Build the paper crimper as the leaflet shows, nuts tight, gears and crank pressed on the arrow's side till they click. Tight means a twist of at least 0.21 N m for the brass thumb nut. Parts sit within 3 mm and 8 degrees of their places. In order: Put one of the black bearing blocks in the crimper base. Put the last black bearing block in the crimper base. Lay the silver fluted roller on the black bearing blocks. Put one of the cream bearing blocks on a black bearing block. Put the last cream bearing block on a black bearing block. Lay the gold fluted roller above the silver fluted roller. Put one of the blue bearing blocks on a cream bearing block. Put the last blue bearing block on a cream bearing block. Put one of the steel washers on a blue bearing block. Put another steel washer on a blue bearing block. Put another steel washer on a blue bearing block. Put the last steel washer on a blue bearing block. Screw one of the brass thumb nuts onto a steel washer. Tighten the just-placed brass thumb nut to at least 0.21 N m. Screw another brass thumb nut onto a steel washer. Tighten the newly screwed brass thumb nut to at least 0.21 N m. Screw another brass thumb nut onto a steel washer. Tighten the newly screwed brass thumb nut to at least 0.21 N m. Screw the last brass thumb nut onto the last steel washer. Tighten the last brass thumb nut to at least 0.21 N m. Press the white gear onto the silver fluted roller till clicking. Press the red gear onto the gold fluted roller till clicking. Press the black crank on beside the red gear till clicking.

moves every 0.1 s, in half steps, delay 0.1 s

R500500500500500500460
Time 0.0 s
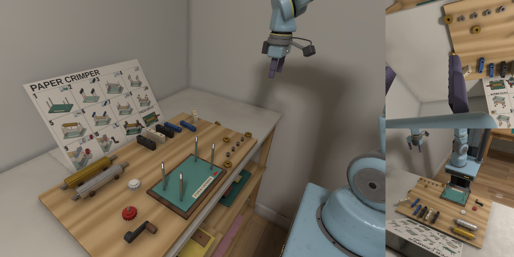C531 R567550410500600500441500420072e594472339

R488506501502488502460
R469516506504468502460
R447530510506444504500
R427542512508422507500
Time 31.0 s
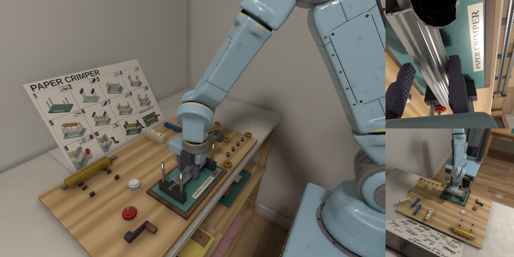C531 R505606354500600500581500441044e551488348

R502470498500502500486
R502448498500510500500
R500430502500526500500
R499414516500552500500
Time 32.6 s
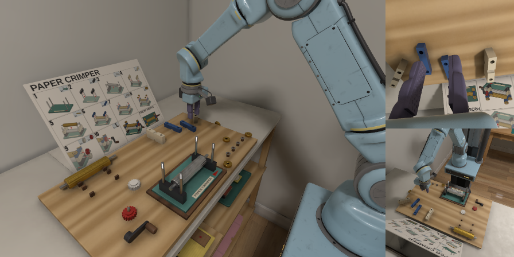C531 R502589412500600500437500423030e550493360

R496522608502564500500
R494526608502566500500
R494528602500564502500
R496532576500554502500
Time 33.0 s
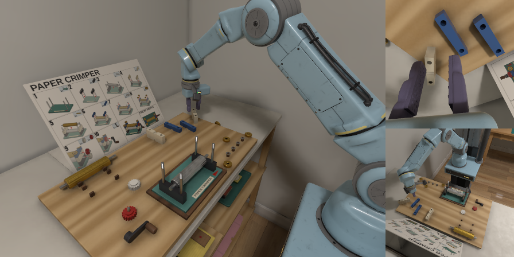C531 R501593435500600500408500462030e543506372

R498530546502540500500
R498518520502520500500
R500506506500506500500
hold
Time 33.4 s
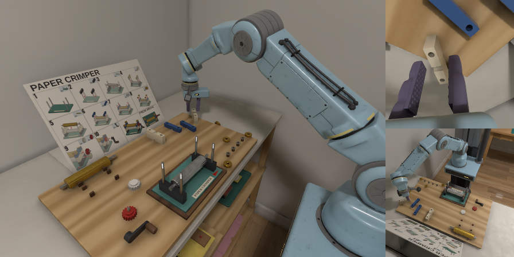C531 R500599444500600500401500485030e539516379

hold
R505504516
R509510535
R515520545
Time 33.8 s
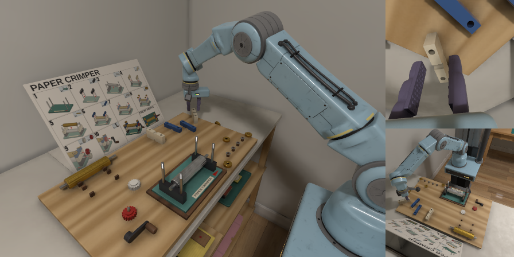C531 R501599446500600500401500485030e540517380

R513528541
R508534527
R505538512
R504528502
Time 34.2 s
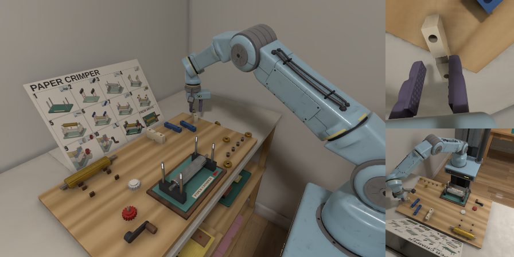C531 R503605454500600500401500485030e540525387

R504518502
R504508502
R502504500
hold
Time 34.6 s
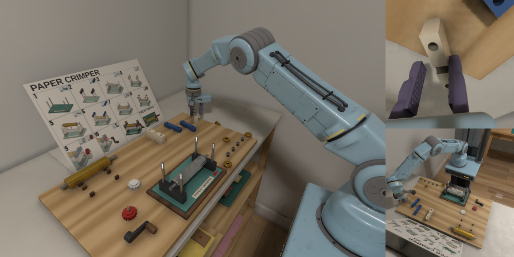C531 R504609454500600500401500485030e540526388

R500500500500500500470
R500500500
hold
hold
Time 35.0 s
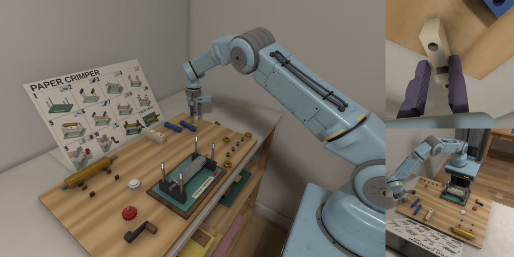C531 R504609454500600500401500485018e540526388

hold
hold
hold
hold
R500480494500498500500
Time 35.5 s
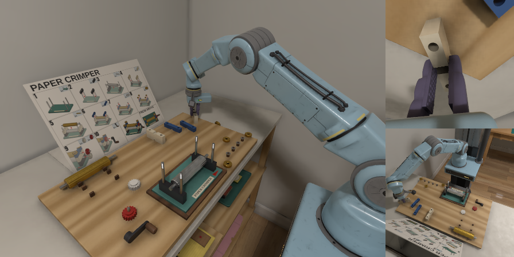C531 R504609454500600500401500485015e540526388

R501460482500494500500
R504450448500484500500
R506456418500476500500
R508458398500472500500
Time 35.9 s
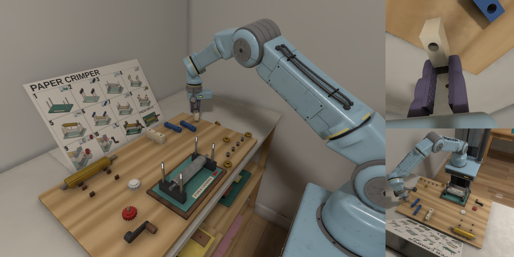C531 R505602449500600500402500480015e541519384

R508462394500472500500
R510464394500472498500
R510466394500474498500
R508466394498474500500
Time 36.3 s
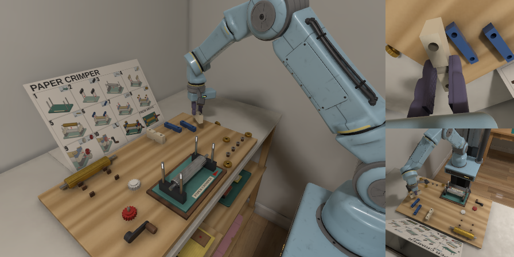C531 R506594427500600501408500460015e546501369

R508466394498472500500
R510466396500472498500
R508464394500472498500
R508464394500472500500
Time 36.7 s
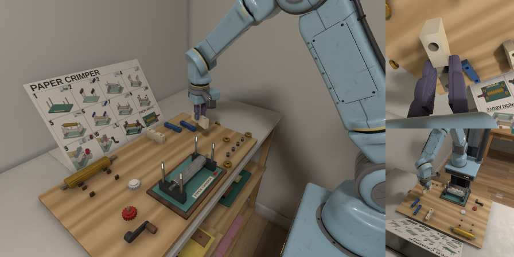C531 R508587404500600500418500442015e553489355

R508466398500474500500
R508470396498474500500
R508474400498474500500
R508488426500478500500
